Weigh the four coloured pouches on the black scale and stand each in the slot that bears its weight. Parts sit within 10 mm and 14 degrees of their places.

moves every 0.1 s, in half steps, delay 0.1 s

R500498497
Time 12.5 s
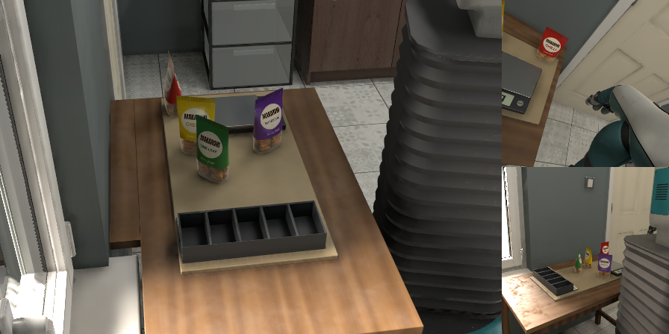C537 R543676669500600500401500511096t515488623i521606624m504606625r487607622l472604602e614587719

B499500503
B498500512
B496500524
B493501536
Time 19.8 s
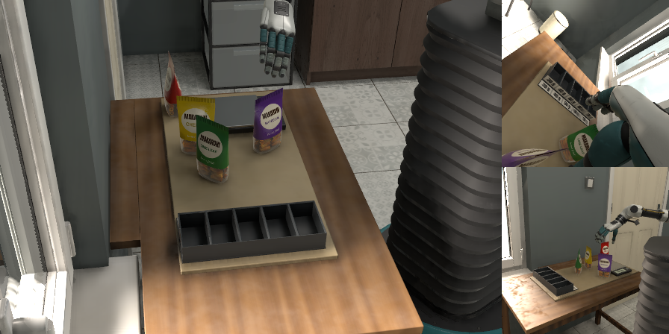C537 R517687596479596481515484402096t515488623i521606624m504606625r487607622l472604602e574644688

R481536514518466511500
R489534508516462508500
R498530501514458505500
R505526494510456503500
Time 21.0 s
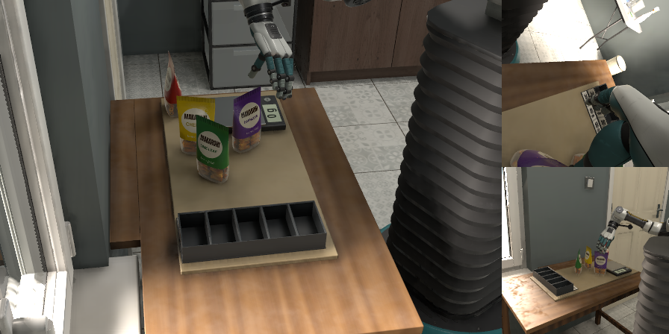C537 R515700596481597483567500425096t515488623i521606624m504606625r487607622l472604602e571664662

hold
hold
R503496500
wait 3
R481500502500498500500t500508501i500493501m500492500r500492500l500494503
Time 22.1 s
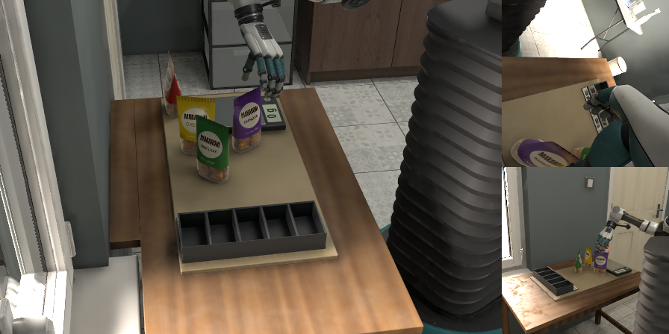C537 R508701597482597482569499427081t515499624i521594626m504595625r488595622l472597606e567664657

R481548502t500512500i500489500m500488500r500488500l501490502
R498554501t500512500i500489500m500488500r500488500l500489501
R503546500t500511500i500488500m500488500r500488500l500488500
R503528500t500509500i500488500m500488500r500488500l500488500
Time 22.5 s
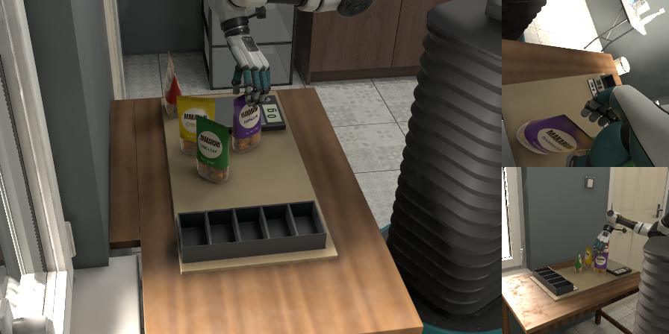C537 R502708597482597482570500429055t515511624i521581626m504582625r488582622l473586609e565665649

Rt500509500i500494500m500493500r500495500l500488500
R503498500500500500500t500508500i500494500m500495500r500495500l500495500
Rt500503500m500496500r500496500l500496500
Ri500498500m500499500
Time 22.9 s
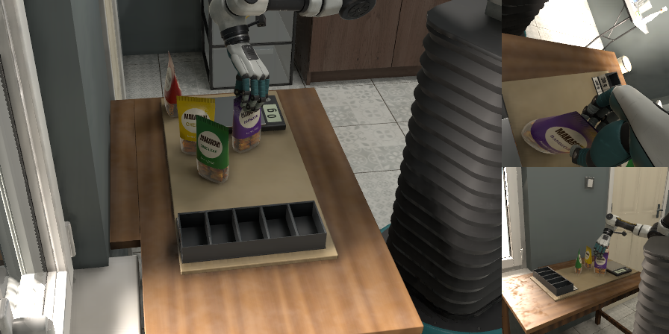C537 R502714597481597482570500429029t515525625i521569626m504569625r488570622l473571609e566666648

Rt501508498i500495499m500497499
Rt500505500i500494500m500495500r500495500l500495500
R503494500r500495500
Rt499502501i500495500m500496500r500495500l500495500
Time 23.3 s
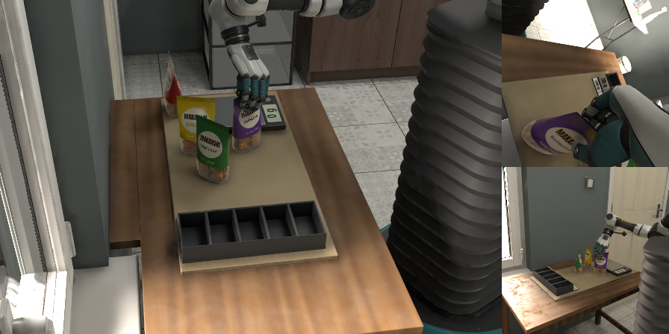C537 R503714597482597482570500429019t516531624i521563625m504565625r488566622l473568609e566666648

R503494500t500503500i500494500m500495500r500495500l500495500
Rt500505500i500494500m500495500r500495500l500495500
Rt500505500i500494500m500495500r500494500l500495500
Rt500505500i500494500m500495500r500494500l500495500
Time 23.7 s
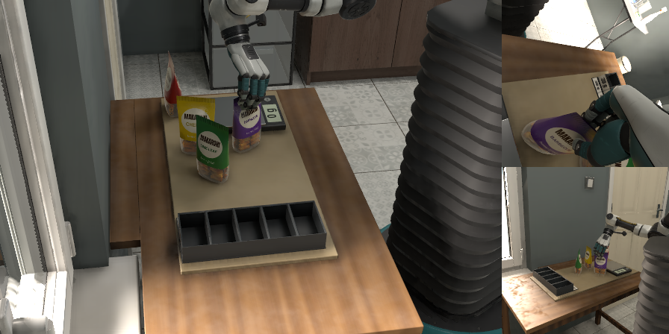C537 R503713597482597482570500429009t515533624i521557626m504559625r488559622l472561609e566666648

Rt500505500i500496500m500495500r500494500l500495500
Rt500500499i500499499m500495500l500495500
Rt500505498i500495498m500500499r500494500l500493500
Rt501511496i499493497m500500498r500498499
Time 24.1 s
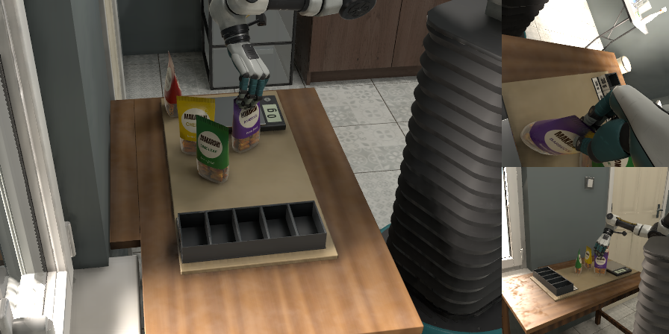C537 R503713597482597482570500429003t515535625i521553626m504553626r487553622l472555609e566666648

Rt502518494i499493497m500499498r500497499
Rt502519494r500497499
Ri500495498r500498499
Rt502517495r501497499l501499499
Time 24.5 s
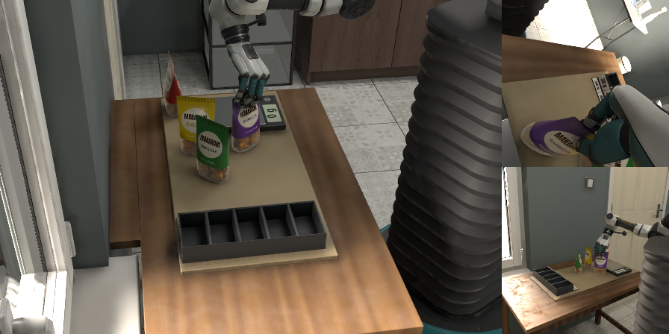C537 R503713597482597482570500429001t515535625i520550625m504552623r487550622l472550610e566666648

hold
R503492500500504500500
R502484499500508500500
R502476499502518499500l499500500
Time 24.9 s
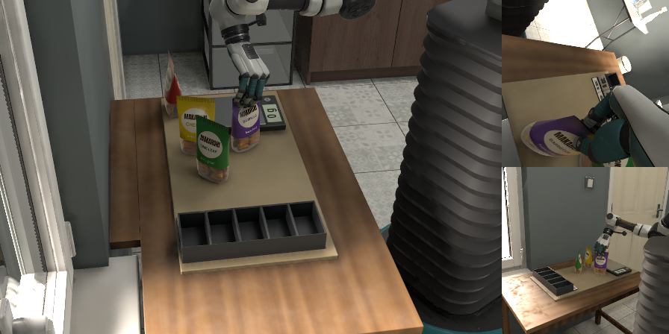C537 R503713597482597482570500428001t515535625i521550625m504551623r487550622l472550609e566666648

R500470497502532499500
R502470496502544499500
R501470494500548497500
R498470494502552496500
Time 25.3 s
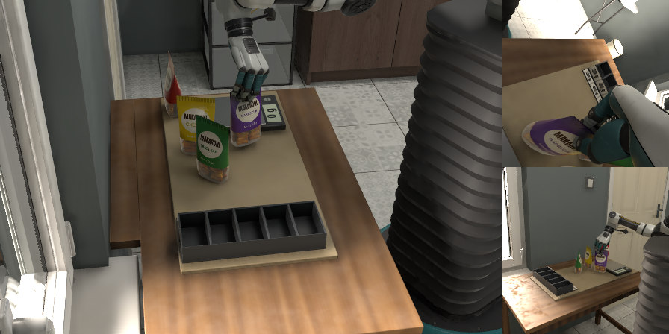C537 R502709597480597487555500416001t515535625i521550625m504551623r488550622l472550609e568666654

R495470494502552496500
R495472494500552497500
R496472495500552497500
R495474496500552497500
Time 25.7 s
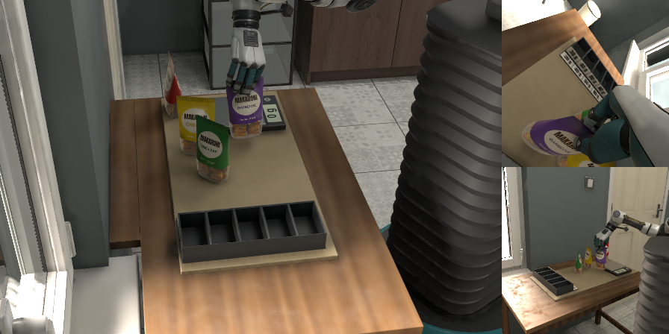C537 R501704596479598496522500403001t515535625i521550625m504551623r488550622l472550609e571666659

R493472498500552497500
R492472499499554496500
R490472500499556496500
R488470501499556496500
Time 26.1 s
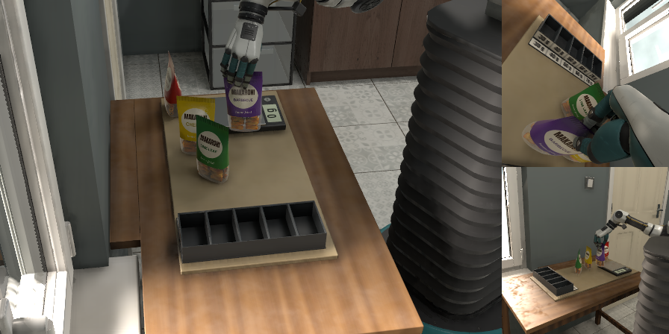C537 R500699596481598503487500401001t515535625i521550625m504551623r488550622l472550609e574668661

R487468502499556496500
R488468504499552496500
R488472504499542498500
R492480503500528500500
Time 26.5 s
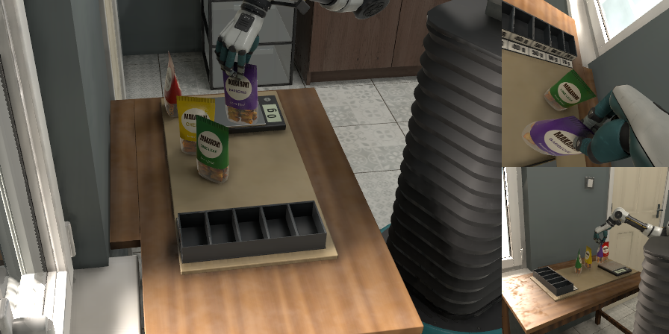C537 R497694597486599507455500411001t515535625i521550625m504551623r488550622l472550609e576670657

hold
R502494499
hold
hold
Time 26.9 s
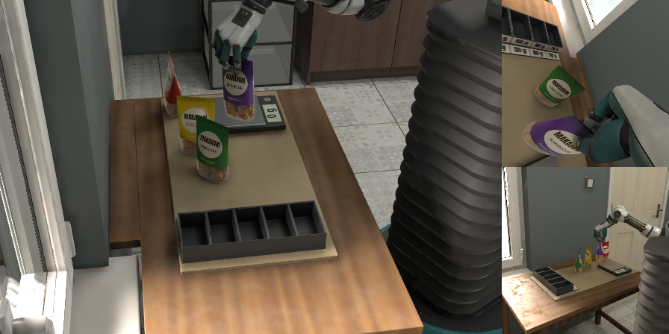C537 R496691598488599509441500419001t515535625i521550626m504551623r488550622l472550609e576671655

R504502519501502502500
R504510542504506502500
R506522571505512504500
R505530589506514505500
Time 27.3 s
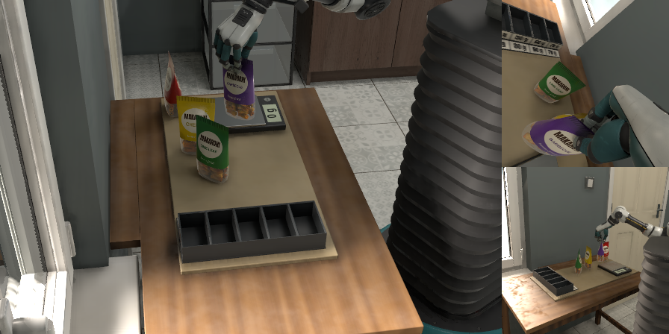C537 R496692601488599511440501420001t515535625i521550626m504551623r488550622l472550609e577670660

R506536598508516507500
R505536594508516507500
R504532575506514505500
R502528556505510504500
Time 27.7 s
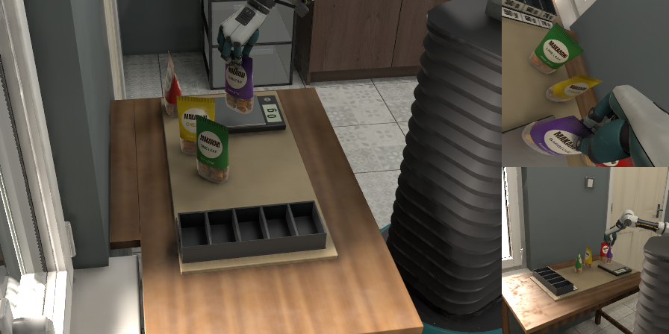C537 R496700620485598516432502427000t515535625i521550626m504551623r488550622l472550609e581660680

R500526530504504502500
R501526512
R503518500
Rt501517493i500496498l501500500
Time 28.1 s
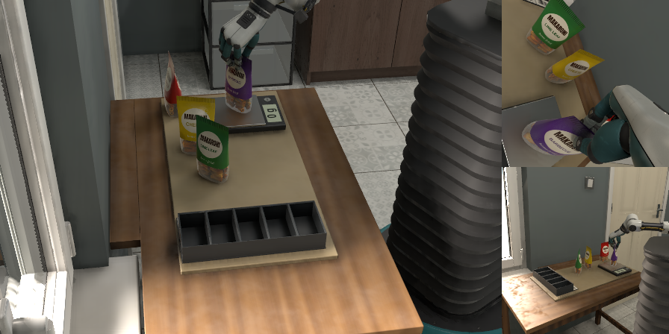C537 R496705628484597519429502430000t515535625i521550626m504551623r488550622l472550609e583656685

hold
R502498499
hold
Rt501509497i499498499r500498499
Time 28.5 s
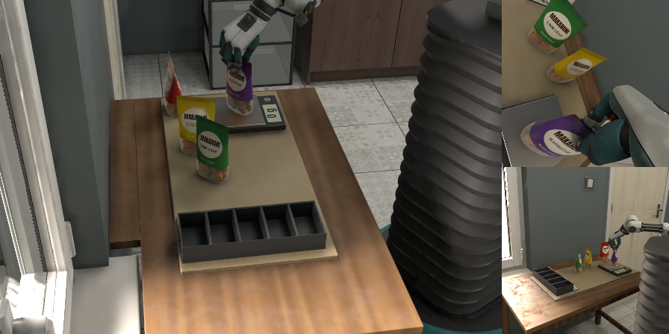C537 R496707628484597520429503430000t515536624i521551626m504551623r488550622l472550609e584657685

Rt500500501i500501500r500500501
Rt500498500i500502501m500502500r500502500l500502500
Rt500497500i500505501m500505500r500505500l500505500
Rt500492499i501516500m500512501r500519501l499516501
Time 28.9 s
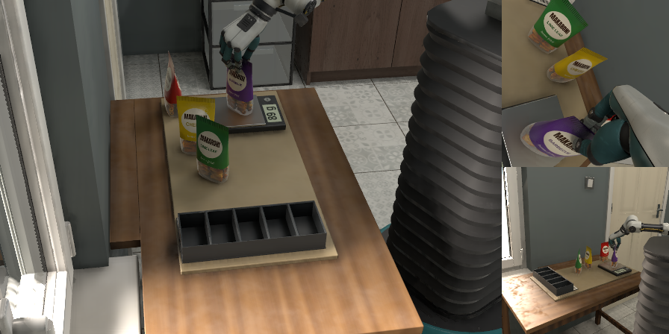C537 R496707628484597520429503430003t515533625i521550626m504552623r487550623l473550609e584657685

Rt500488499i501522499m500513502r501514500l500518500
Rt500492500i500515499m500510502r501509499
Rt500499500i499506499m500505501r500504498
Ri499499500l500502500
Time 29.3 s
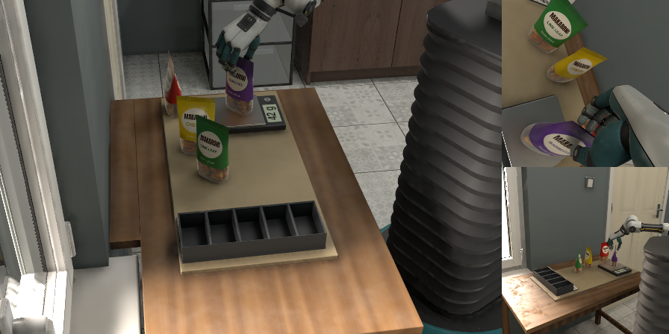C537 R496707628484597520429503430029t515523624i522569625m504565625r488565622l472568609e584657685

Rt500503500i500498500m500501500
Rm500501500
hold
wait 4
R506498501506498508500t500505500i500494500m500495500r500496500l500495500
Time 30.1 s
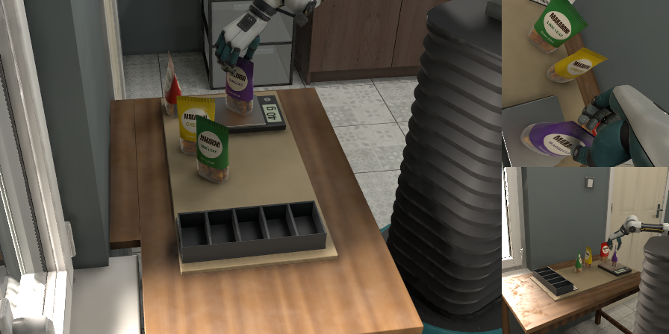C537 R496707628484597520429503430027t515526624i521568626m504568625r488568621l472570609e584657685

R510498503513496518500
R512500503517496522500t500505500i500494500m500495500r500496500l500495500
R510498503516496521500t500505500i500494500m500495500r500496500l500495500
R507498502510498513500t500504500i500494500m500495500r500496500l500495500
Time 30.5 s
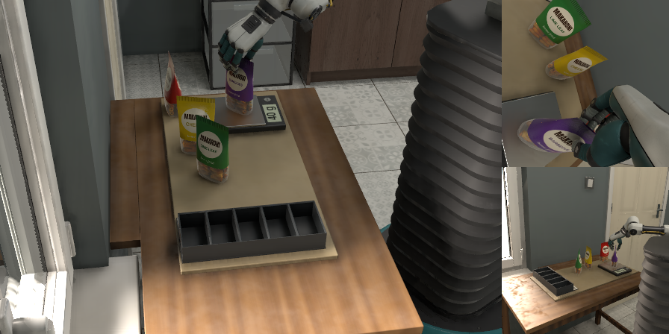C537 R497707629475593526430501429017t515530624i521562626m504563625r488564621l472565609e588660684

R503498500505498506500t500505500i500494500m500495500r500496500l500495500
R500498497t500505500i500493500m500495500r500496500l500495500
Rt500505500i500493500m500495500r500496500l500495500
Rt500503500i500498499m500495500r500496500l500495500
